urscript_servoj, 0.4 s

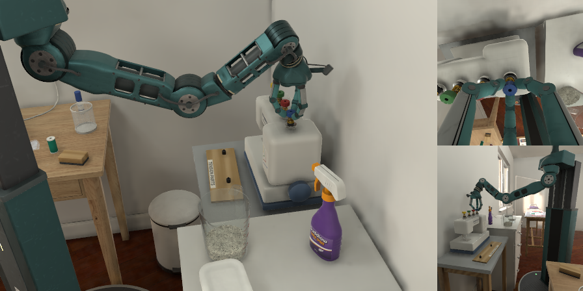R joints 49 62 66 33 -101 138, 505 -405 297, 0 0 -100, -99 -13 0, 19, tips 0 -18 151, 16 9 152, -15 9 152. Torso joints 626. Base. Camera -475 -979 909, 64 55 -53, 63 -78 -5
servoj([0.8631, 1.0834, 1.1586, 0.5833, -1.7700, 2.4110])
rq_move(222)
set_thumb([0.000, -0.018, 0.151])
set_index([0.016, 0.009, 0.152])
set_middle([-0.015, 0.009, 0.152])
set_torso([0.626])
set_base([0.000, 0.000, 0.0000])

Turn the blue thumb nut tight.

servoj([0.8501, 1.0564, 1.2239, 0.4958, -1.7325, 2.5513])
rq_move(248)
set_thumb([0.000, -0.003, 0.144])
set_index([-0.004, -0.003, 0.140])
set_middle([0.005, -0.004, 0.139])
set_base([0.000, 0.000, 0.0001])
